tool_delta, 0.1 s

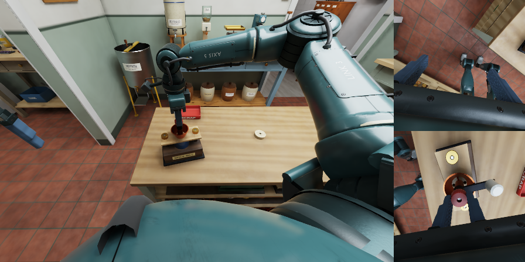R -68 322 372, 0 100 0, -23 0 97, 27. L -421 232 167, 0 100 0, 92 0 39, 110. Base. Head -23 46. Camera 532, 0 72 70, 100 0 0

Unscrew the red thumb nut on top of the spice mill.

R501499499500501444473 L500500500 B500500500 E500500
